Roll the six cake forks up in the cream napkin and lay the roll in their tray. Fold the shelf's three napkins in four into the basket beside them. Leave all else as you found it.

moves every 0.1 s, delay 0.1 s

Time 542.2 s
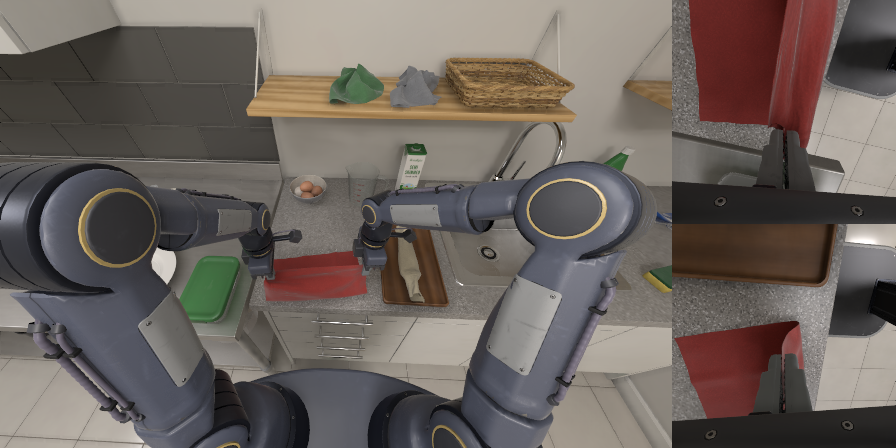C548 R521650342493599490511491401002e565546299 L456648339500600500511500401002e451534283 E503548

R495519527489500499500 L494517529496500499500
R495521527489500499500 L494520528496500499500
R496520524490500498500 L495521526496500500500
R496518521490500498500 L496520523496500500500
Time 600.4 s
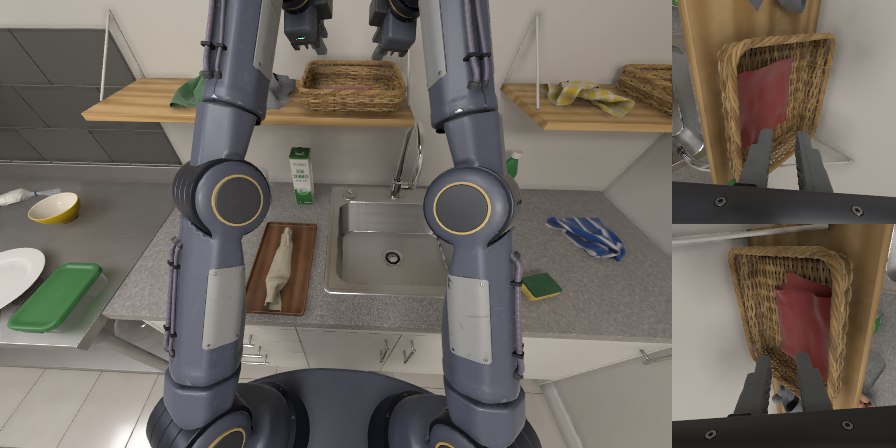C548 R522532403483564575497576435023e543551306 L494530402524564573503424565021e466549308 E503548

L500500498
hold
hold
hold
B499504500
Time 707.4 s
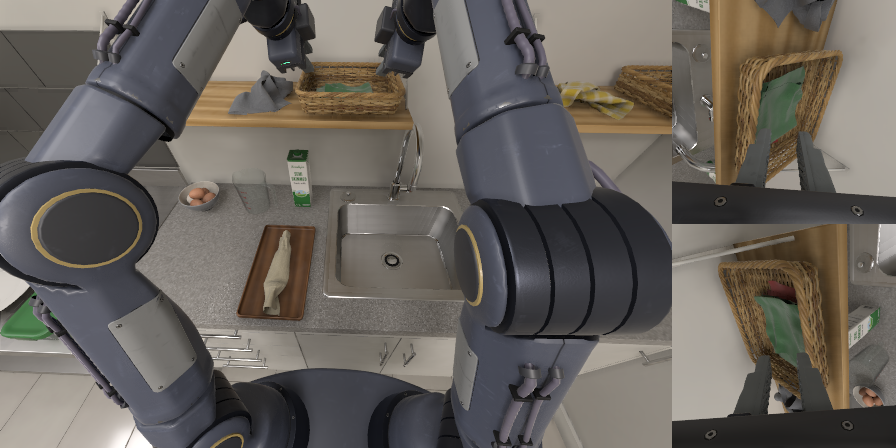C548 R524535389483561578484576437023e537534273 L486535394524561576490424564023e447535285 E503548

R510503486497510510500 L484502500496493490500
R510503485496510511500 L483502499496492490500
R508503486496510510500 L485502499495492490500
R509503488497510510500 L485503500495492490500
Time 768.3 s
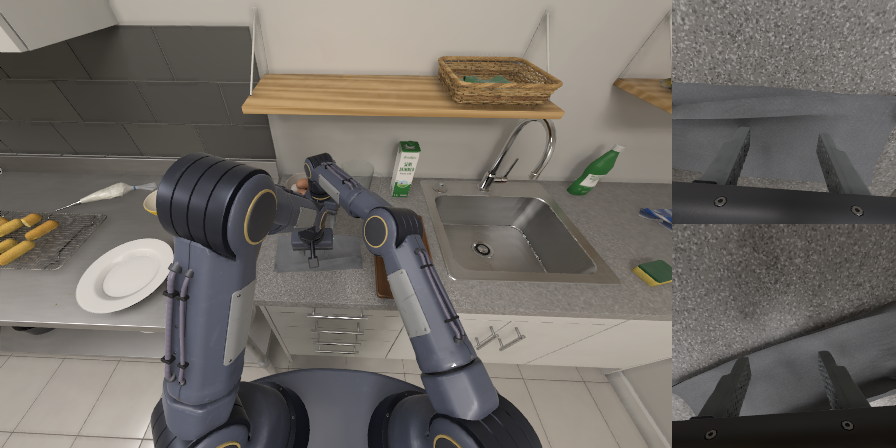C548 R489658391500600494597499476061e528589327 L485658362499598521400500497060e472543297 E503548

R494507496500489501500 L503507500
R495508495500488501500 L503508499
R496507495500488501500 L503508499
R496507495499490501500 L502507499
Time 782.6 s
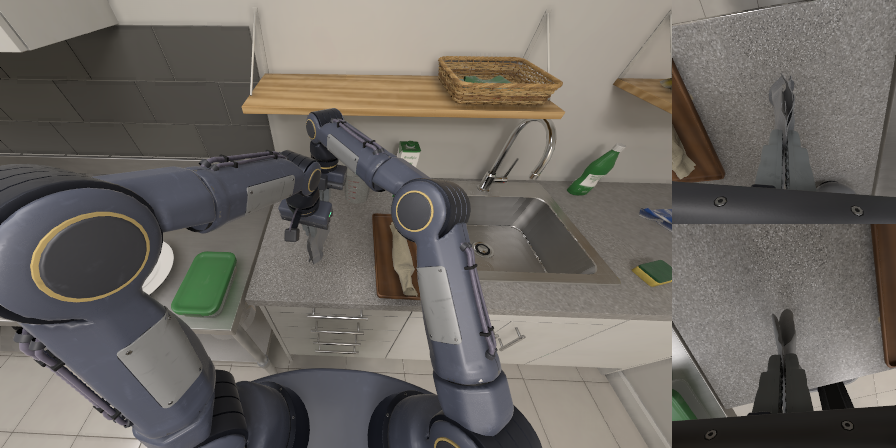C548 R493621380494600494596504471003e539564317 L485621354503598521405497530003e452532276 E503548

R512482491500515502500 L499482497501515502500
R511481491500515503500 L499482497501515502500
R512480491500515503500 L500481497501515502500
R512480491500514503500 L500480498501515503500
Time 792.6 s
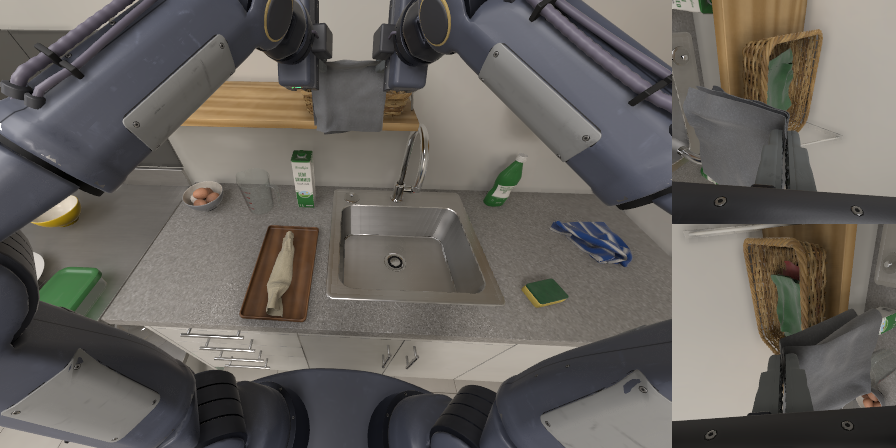C548 R521532377483546587498588453003e571532264 L495532378525546585502412547003e439531267 E503548

R503469521502500500500 L501469521502500500500
R504469528502501500500 L502469529503500500500
R504475529504501500500 L502475530504500500500
R503483529507501499500 L501482530507500500500
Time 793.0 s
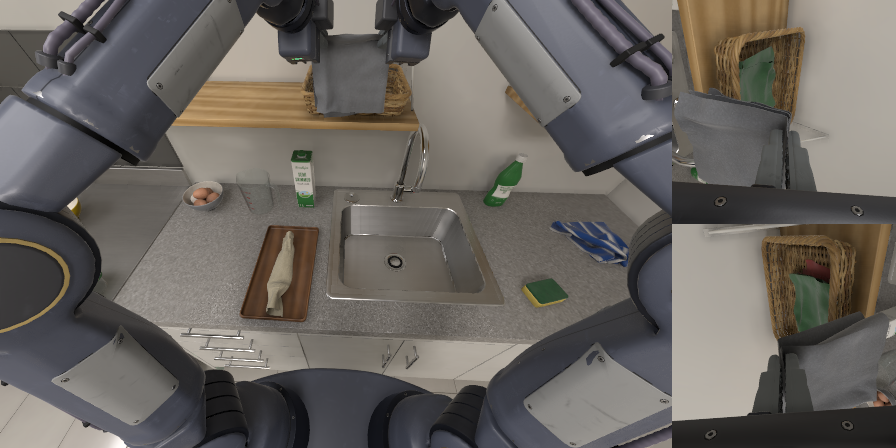C548 R522523385483545588498589454003e566533273 L495523386525545586502411546003e446532274 E503548

R503488529509500499500 L500488530509500499500
R503491531511500500500 L500491531511500499500
R503493533511500500500 L501493533511500499500
R503494535511501499500 L501494535511499500500
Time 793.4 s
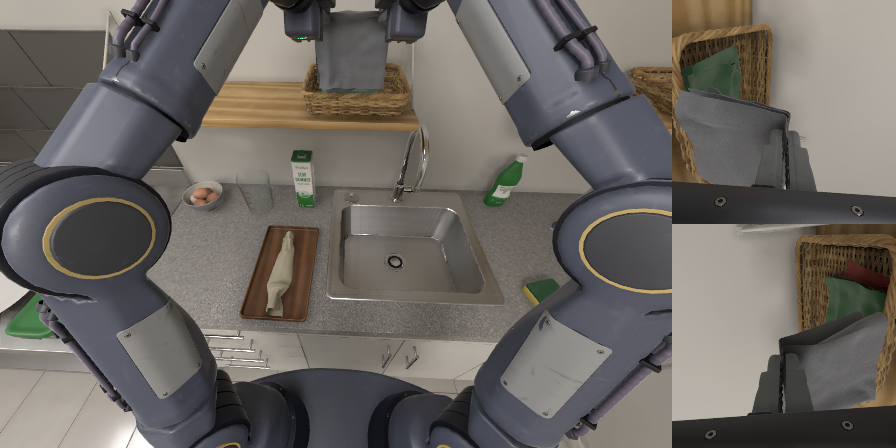C548 R523517398483535592498593464003e561536282 L496517399526535590502407536003e452534284 E503548

R502495536511500499500 L500496537511499500500
R502501540510500500500 L500501540510500500500
R503506542509500500500 L501506542509500499500
R503511543508500500500 L501511543509499499500
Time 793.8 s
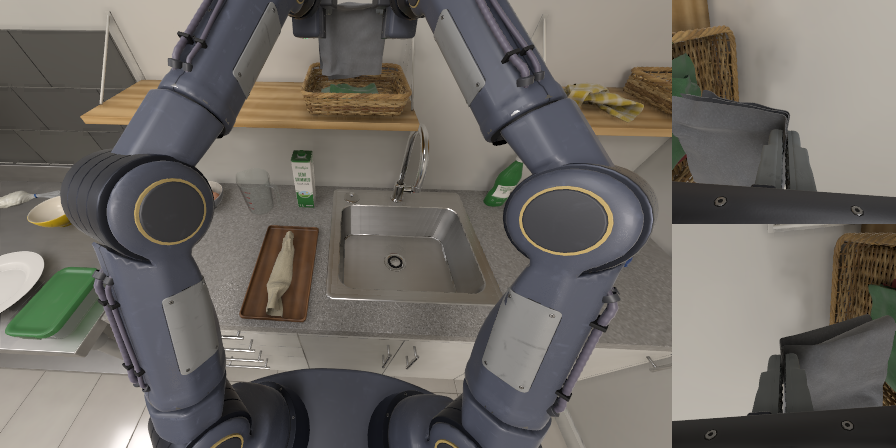C548 R524516414484521596499598478003e557541293 L497517415526522594501402522003e457539295 E503548

R503514541508501500500 L501514542508500500500
R503513536509501500500 L501513537508500500500
R502510531509500499500 L500510531509500499500
R502508526509500499500 L500508526510499499500
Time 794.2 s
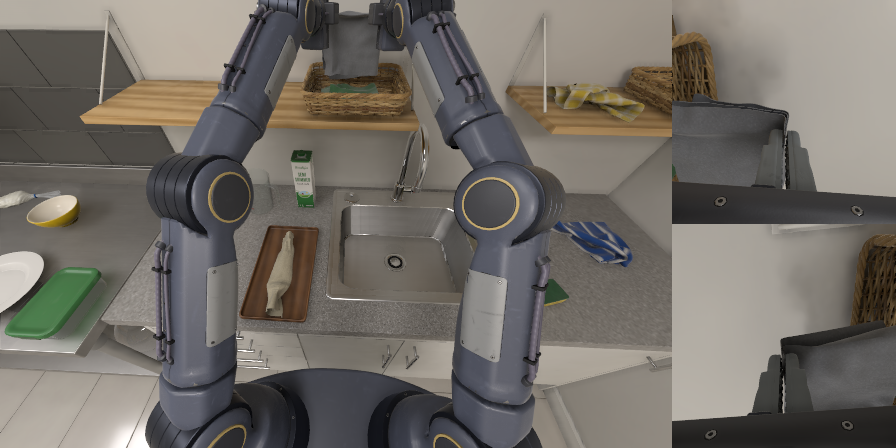C548 R525522432484511598499599489003e553550306 L498522433526511596501401512003e461549309 E503548

R502507521509500500500 L500507522509499500500
R502504512 L500505513
hold
hold
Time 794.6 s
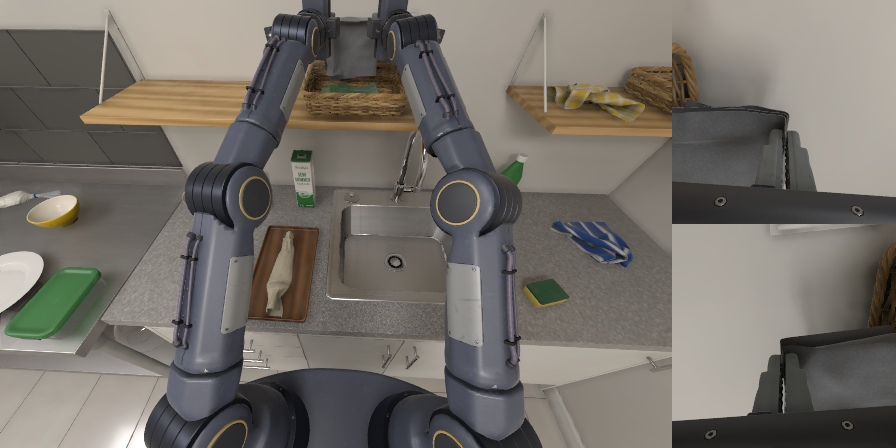C548 R525526441484501599500600499003e550559314 L498526443526501597500400501003e464557317 E503548

L499498496501500500500
hold
hold
hold
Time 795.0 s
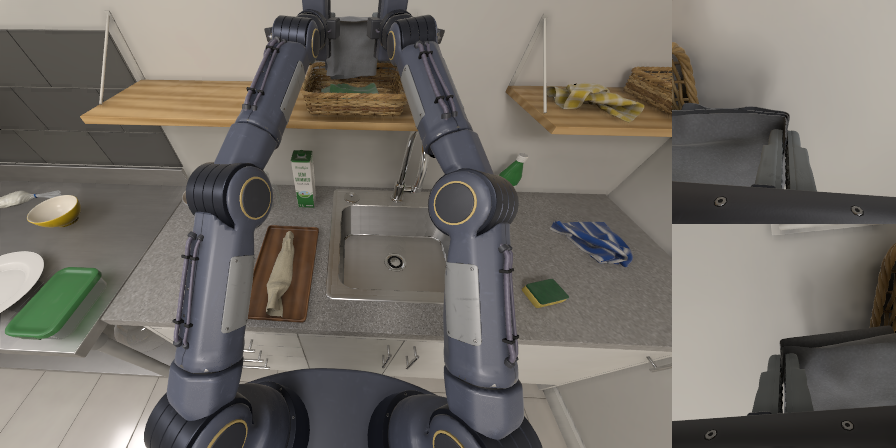C548 R525525442484500599500600500003e550559314 L498525443526500597500400500003e463557317 E503548

hold
hold
hold
hold
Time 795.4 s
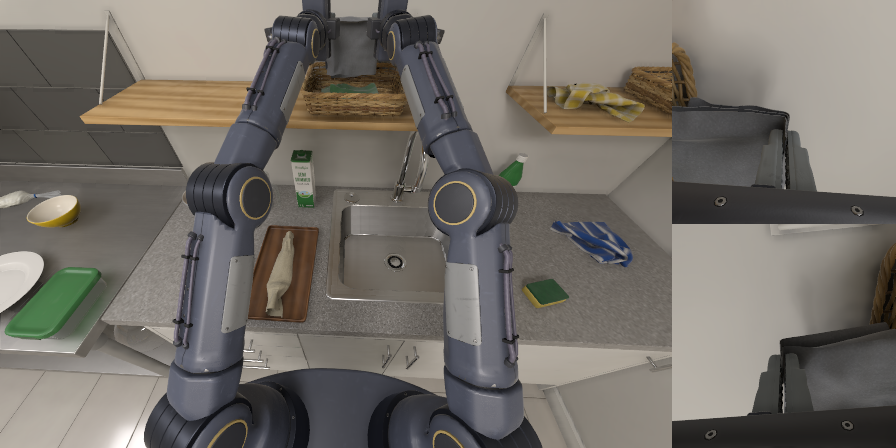C548 R525525442484500599500600500003e550559314 L498525443526500597500400500003e463557317 E503548

hold
hold
hold
hold
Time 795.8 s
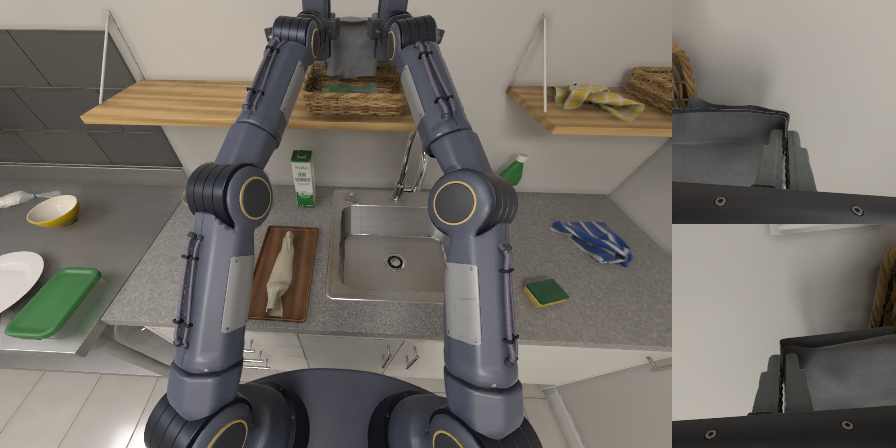C548 R525525442484500599500600500003e550559314 L498525443526500597500400500003e463557317 E503548

hold
hold
hold
hold
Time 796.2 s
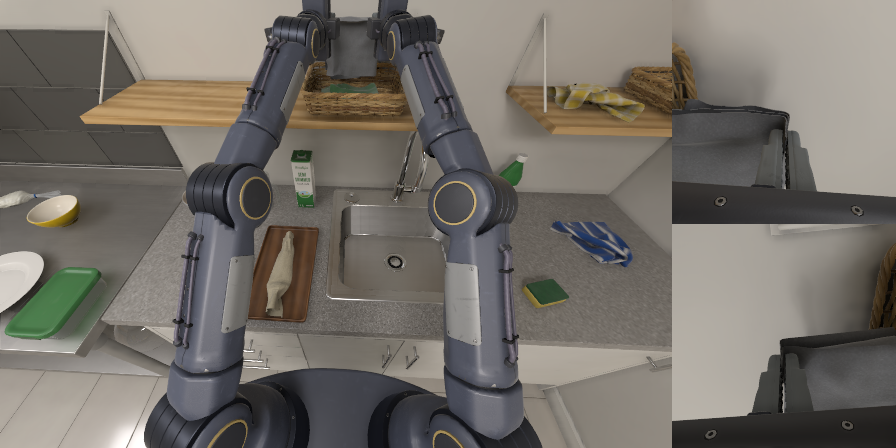C548 R525525442484500599500600500003e550559314 L498525443526500597500400500003e463557317 E503548

hold
hold
hold
hold
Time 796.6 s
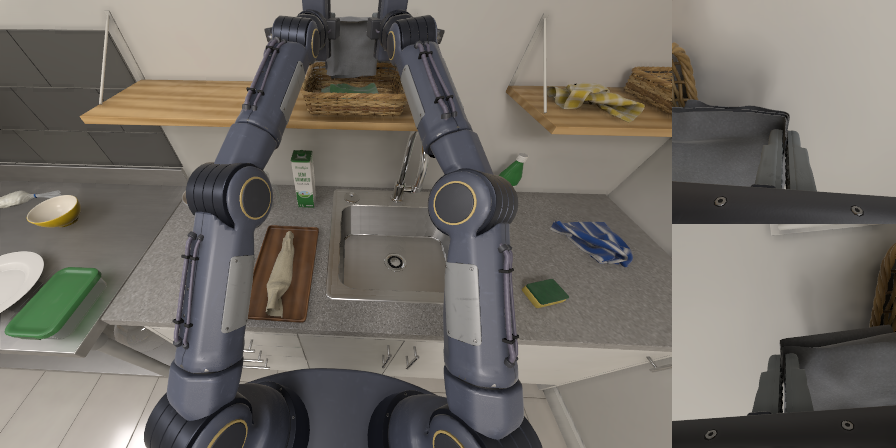C548 R525525442484500599500600500003e550559314 L498525443526500597500400500003e463557317 E503548

hold
hold
hold
hold
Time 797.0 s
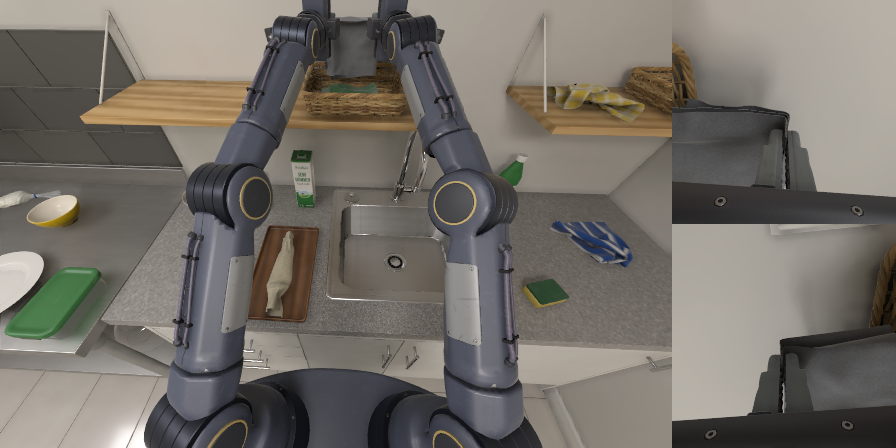C548 R525525442484500599500600500003e550559314 L498525443526500597500400500003e463557317 E503548

hold
hold
hold
R501505498499500500500 L499505498499500500500
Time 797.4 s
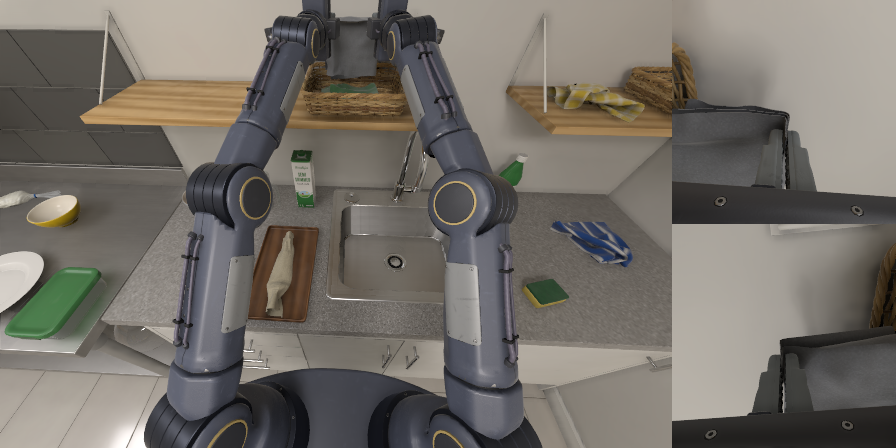C548 R525525442484500599500600500003e550559314 L498525443526500597500400500003e463557317 E503548

R501511499498500500500 L499510499497500500500
R501512499497500500500 L499512499497499500500
R501511498496501500500 L499512498497499500500
R501510495496501500500 L499510496496500500500
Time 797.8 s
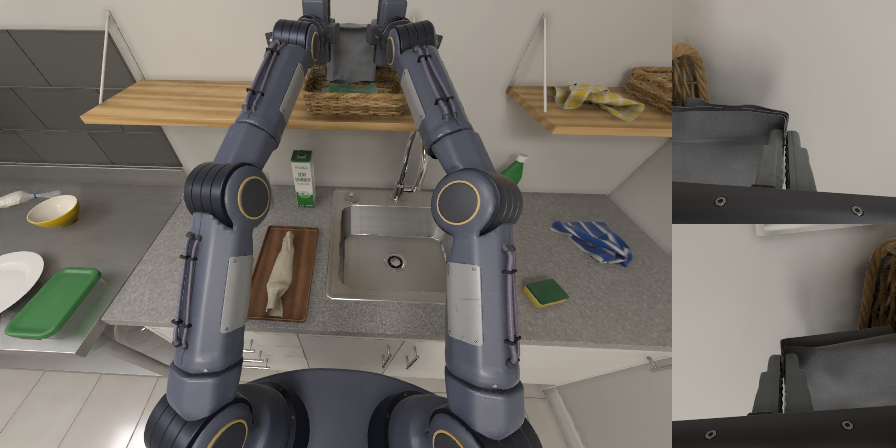C548 R525529442484503599500600497003e551558314 L498529443526503597500400504003e463557316 E503548

R500509493495500500500 L498508495495500501500
R500508492494500500500 L498508493494500501500
R501507491494500501500 L499507491494499500500
R501507490493500501500 L499507489493499500500
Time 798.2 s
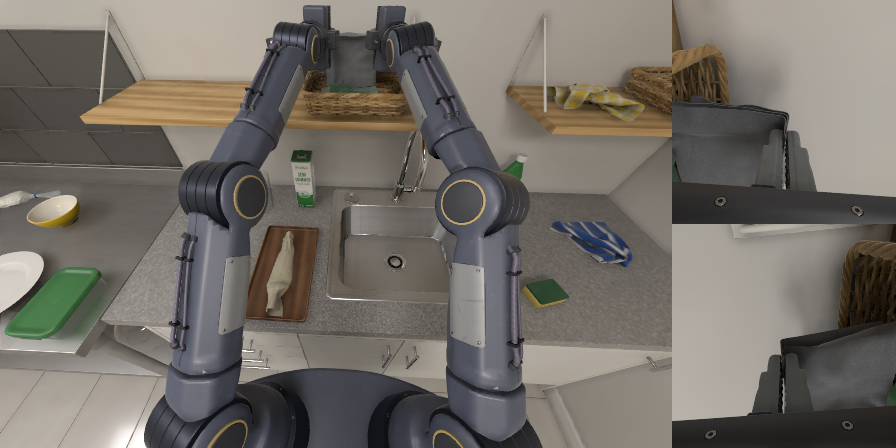C548 R525533441484511598500599489003e552557312 L498533442526510596501401511003e462555315 E503548

R501507489492500500500 L499507488492500501500
R500507487492500500500 L498507488492500501500
R499506486492500501500 L498507487492500500500
R500507483490500501500 L498507484490500500500
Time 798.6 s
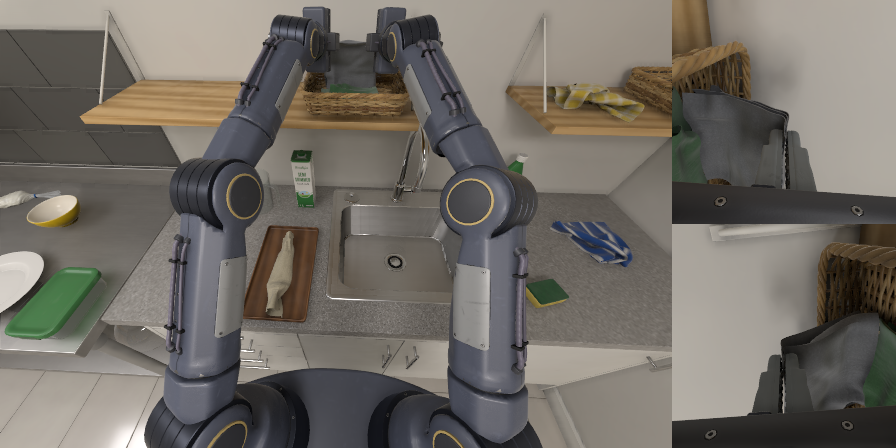C548 R525537438484521596499598479003e553555310 L498537439526521594501402521003e462553313 E503548

R500508482489500500500 L498507482489499501500
R500508480489500500500 L498509481489499501500
R500509479489500500500 L498510480489500501500
R499511479489500501500 L498511480489500501500
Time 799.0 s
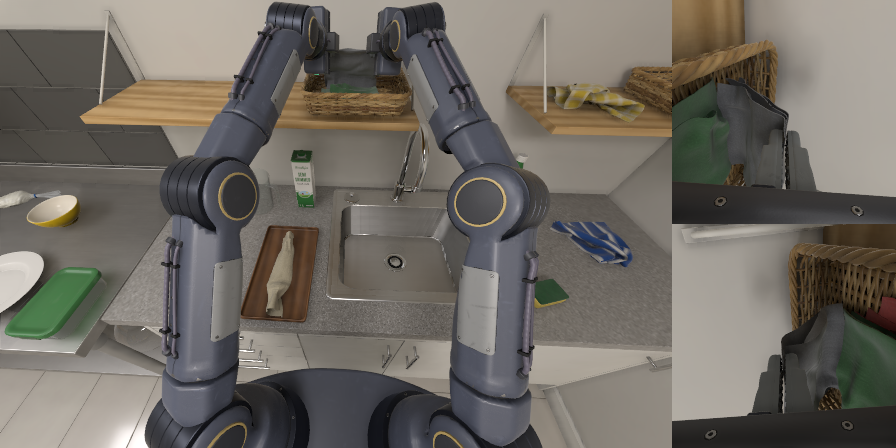C548 R525540431483534592498594465003e553552308 L498540433525534590501406535003e461550310 E503548

R499512481489501501500 L498512480489500501500
R500512482489501500500 L498513482489499501500
R500513482489500500500 L498513482489499501500
R500512482490500500500 L498512482490500501500
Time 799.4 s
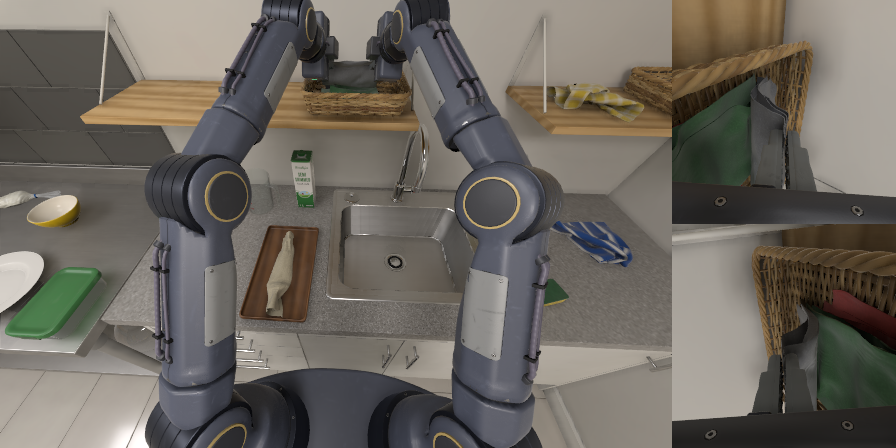C548 R524545424483548586497587451003e554550305 L498545426525548584502413549003e460548308 E503548

R500511482491500501500 L498511482491500501500
R499509482492500501500 L498510483491500500500
R500509483492500500500 L498509484492499500500
R500505489 L498505489495499501500
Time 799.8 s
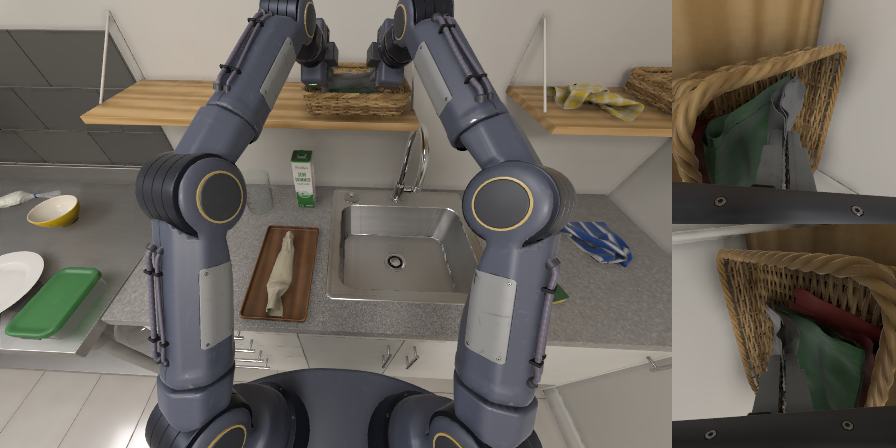C548 R524550418483559579497580440003e555548303 L497550419525559577503420560003e459547306 E503548

R500501494498500500500
hold
hold
L499500498
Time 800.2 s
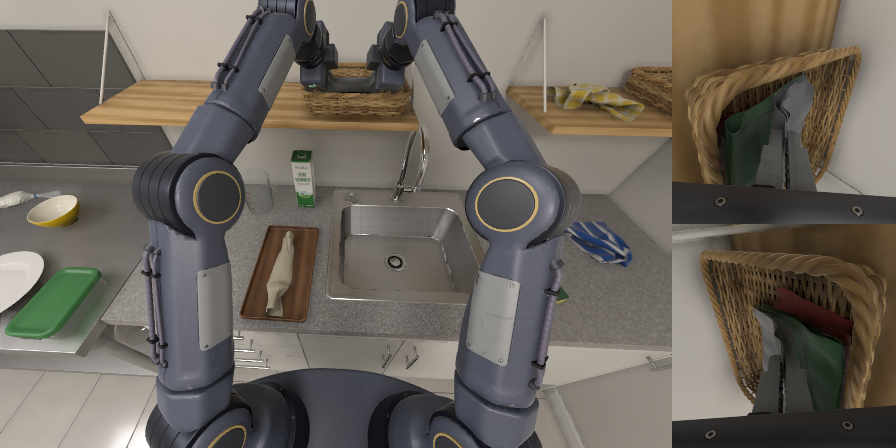C548 R524552416482563576497577436003e555548303 L497551417525563574503423564003e459546305 E503548

R501499498500500500510 L499500498500500500510
R501499500500500500505 L499499499500500500505
R501499501500501500510 L499499501500500500510
R501498501 L499499502
R500496500500500500514 L499497500500499500517
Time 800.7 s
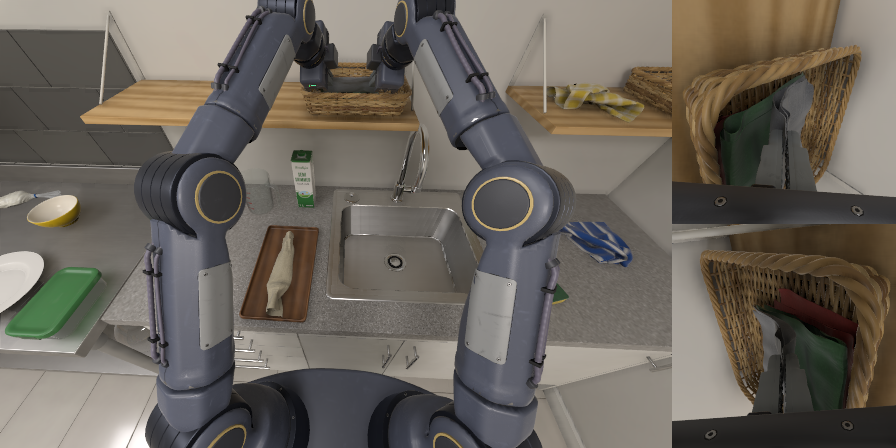C548 R524551416482563576497577436006e555549304 L497551418525562574503423564003e459547306 E503548

R499496499 L501496499
R499496498 L501496498500500500500
R499494496 L500495496
R499493493 L499493493
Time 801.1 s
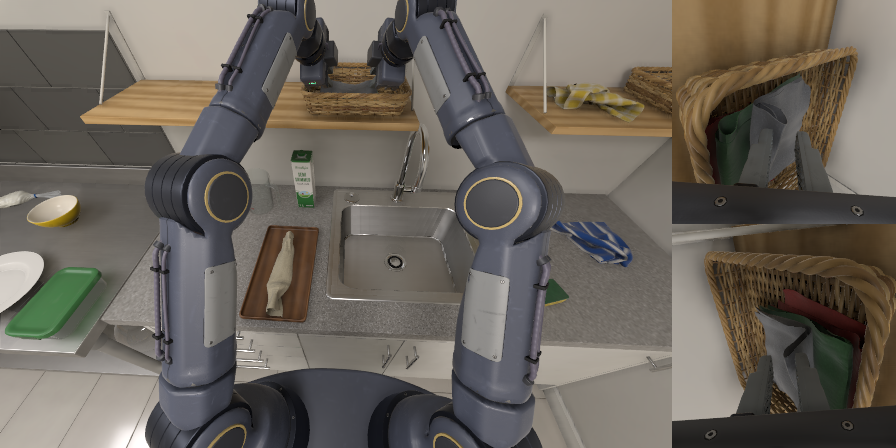C548 R524550417482563576496577436020e553550305 L497550418524563574503423564020e460548308 E503548

R500491490 L500490490
R500490488500500499503 L500489488500500500503
R500489488 L500489488
R499489489500500500500 L499489488
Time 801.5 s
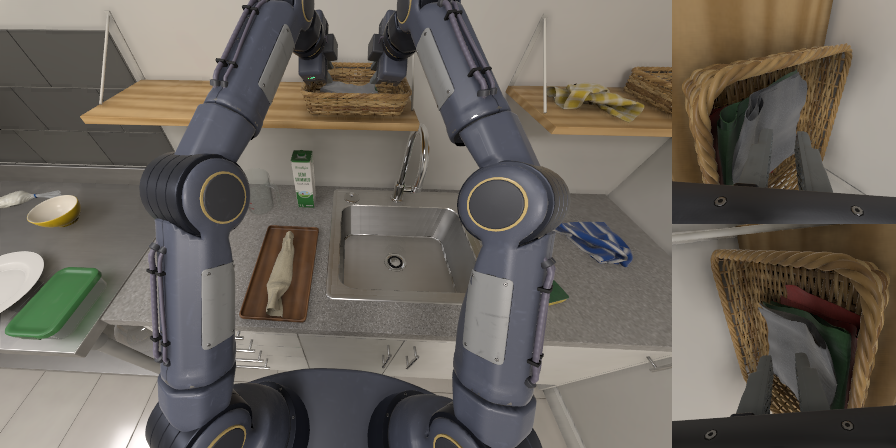C548 R524547414483563576497577436020e553548303 L497547415525563574503423564020e460547306 E503548

R499488489 L499489489
R499488487 L499488488
R500488486 L499488487
R500488486 L499488485
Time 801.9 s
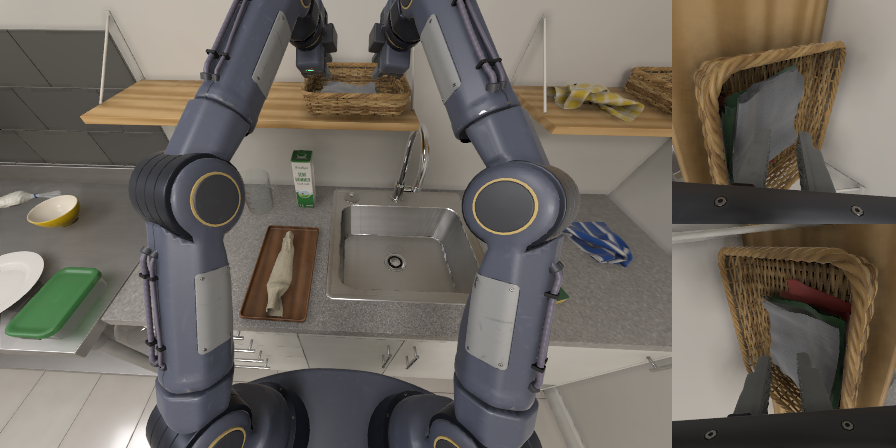C548 R524542409483563576497577436023e553546301 L497542411525563574503423564023e460545303 E503548

R500488484 L498489484
R499490482501500500500 L498489482
R500490479 L498490479501500500500
R502490476 L497490477
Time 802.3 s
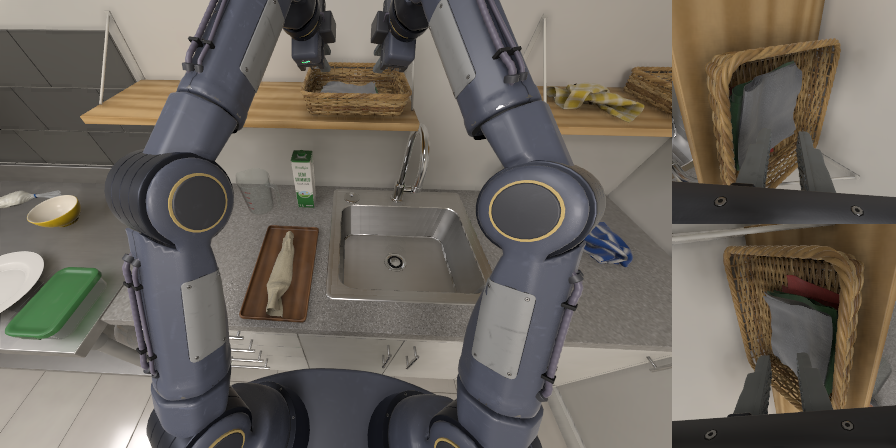C548 R524538403483562576497577436023e555543296 L496538405525563574503423564023e458541298 E503548

R502489474501500500500 L496490475501500500500
R501491476 L496491476
R501495484 L497494484
R501498494
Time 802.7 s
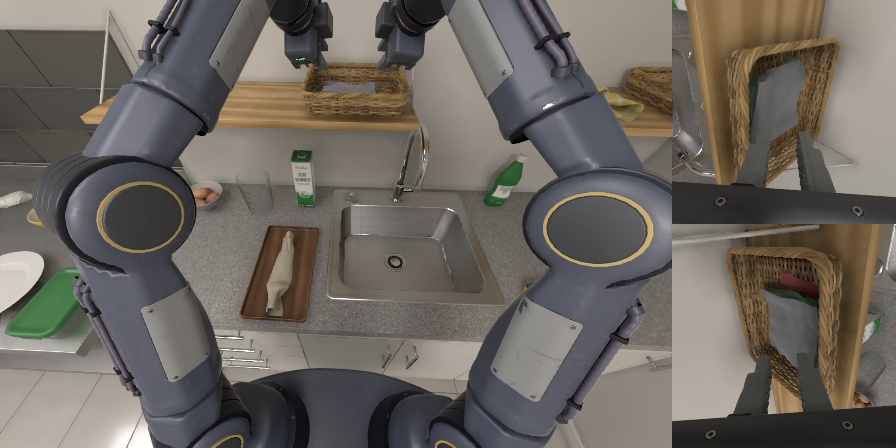C548 R524533394483561577497578437023e560538286 L495534395525562575503422563023e453536289 E503548

hold
hold
R504499483499500500510 L494499483500500500510
R509500468499500500521 L488499469499500500521
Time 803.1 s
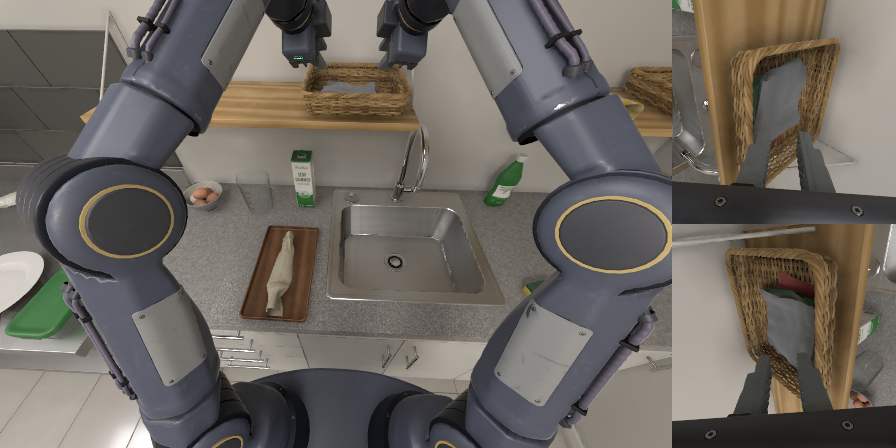C548 R524533393483562577497578437023e561537285 L494533394524562575503423563023e452536288 E503548

R511499461499500500500 L484499462499500500500
R512501464498500500532 L485501466498500500532
R513503468 L484504470
R514504470498500500523 L483504471498500501532
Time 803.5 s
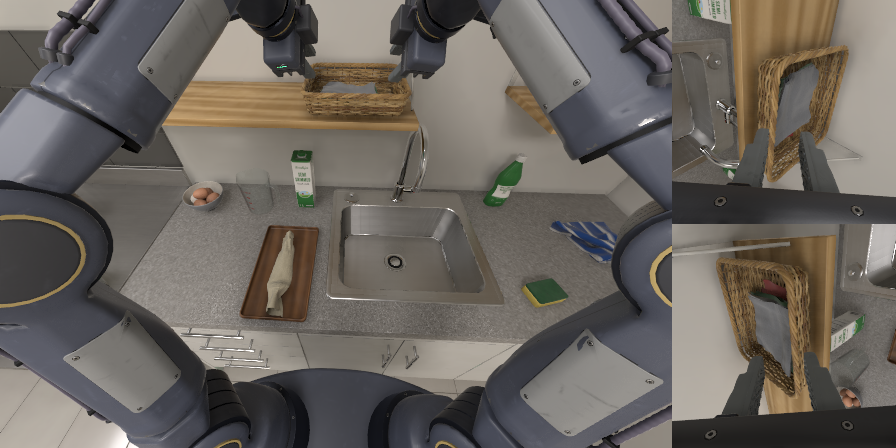C548 R529534379483563576497576436043e569534273 L488533382524563574503423564034e442532276 E503548

R514504470498500500500 L483503471498500500500
R515504471497500500509 L483504472497501500512
R516507472495500500500 L481507473495500500500
R516511474494500500509 L481510475493500501509
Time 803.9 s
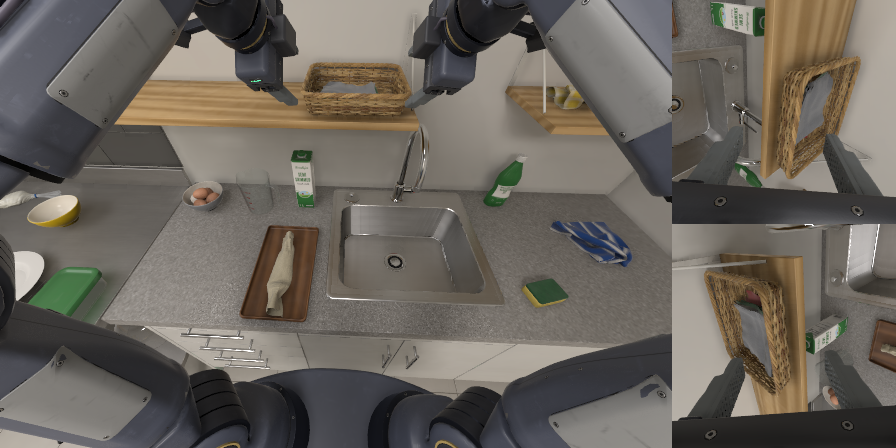C548 R535536367483565574496575434075e576533261 L481536370525565572503425566075e433532266 E503548

R517516475493500500500 L481516477493500501500
R519521474492500501509 L480522477492500500508
R519525475492500501500 L479526477492500500500
R520530475492500500509 L477530477492500501509
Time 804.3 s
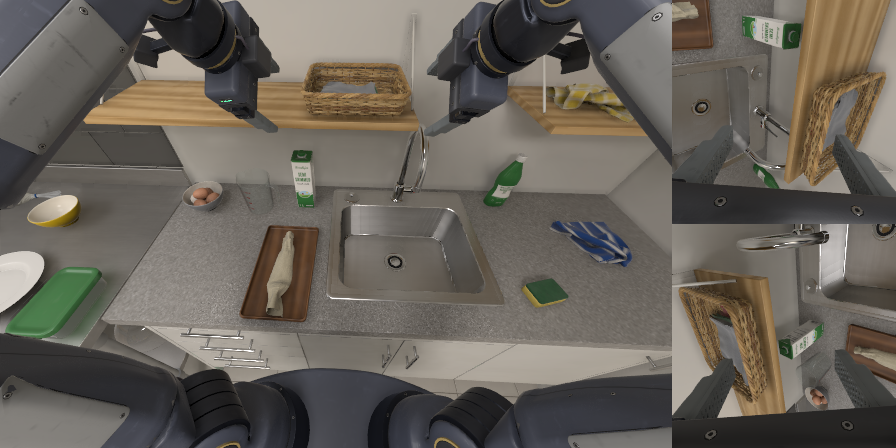C548 R542542357482572567496568427093e580534252 L473542360524572565503432573092e426534260 E503548

R520533477492500500500 L477533479492500501500
R521536478492500500508 L476536480492500500509
R522539480492500500500 L476539482492500500500
R521537482493500500500 L478537484493500501500e486508486
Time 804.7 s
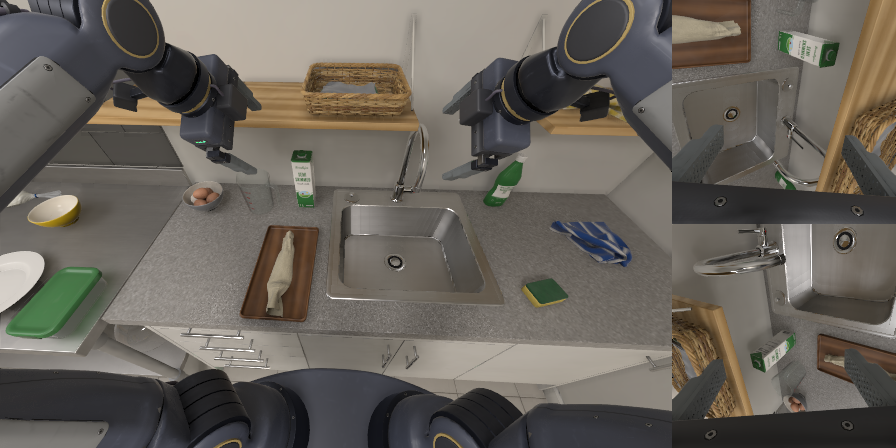C548 R551556347482579559496559419110e584536242 L463557352524579556504441581110e418537252 E503548

R514523489495500500500 L485523490
R505508495 L495508496
L499500499499500500500
L501499500
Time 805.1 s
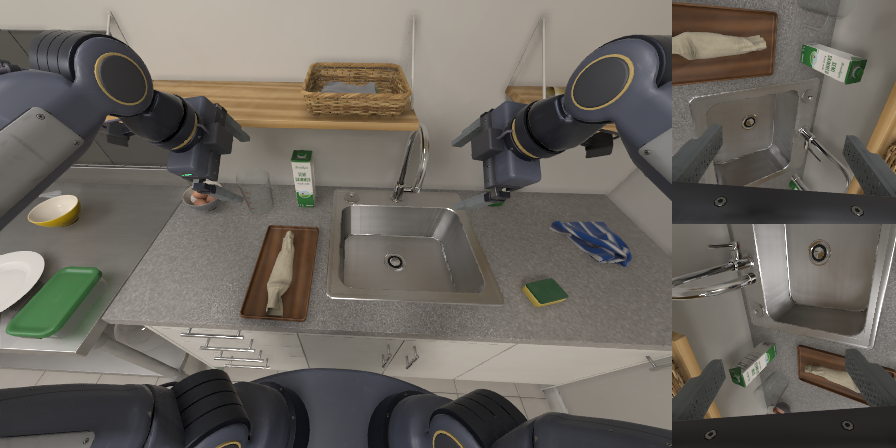C548 R557567343482583553496553415110e585537238 L457567348523583551504446584110e414539248 E503548

hold
hold
hold
hold
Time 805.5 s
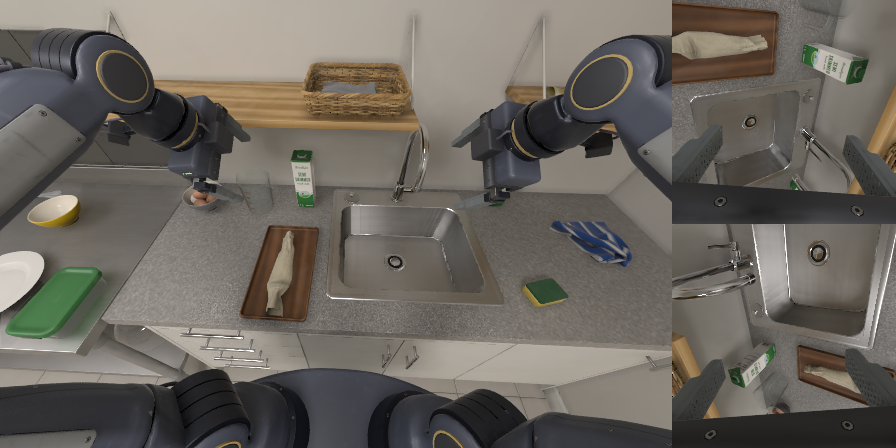C548 R557567343482583553496553415110e585537238 L457567348523583551504447585110e415538248 E503548

hold
hold
hold
hold
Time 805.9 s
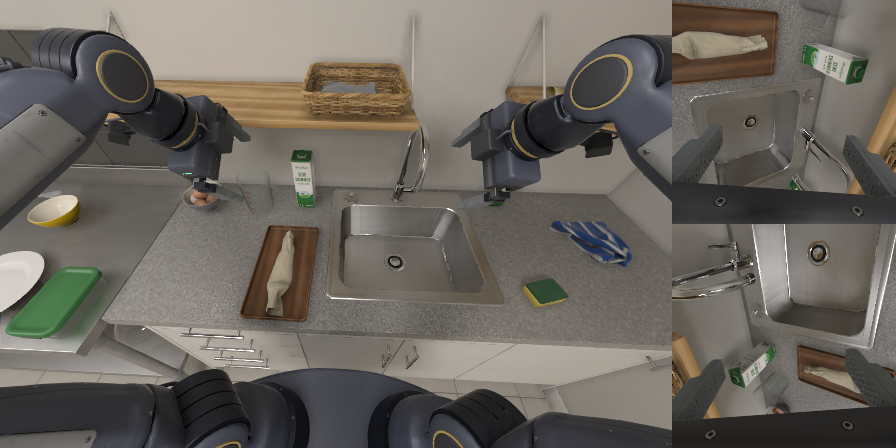C548 R557567343482583553496553415110e585537238 L457567348523583551504447585110e415538248 E503548

hold
hold
hold
hold
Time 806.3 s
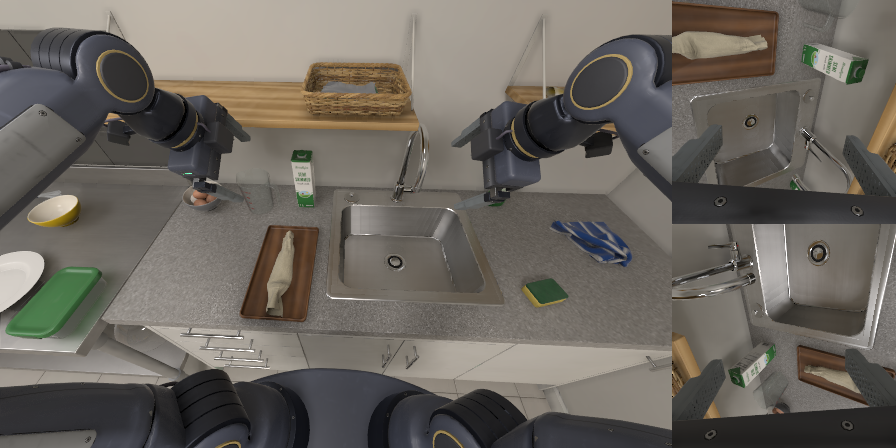C548 R557567343482583553496553415110e585537238 L457567348523583551504447585110e415538248 E503548

done
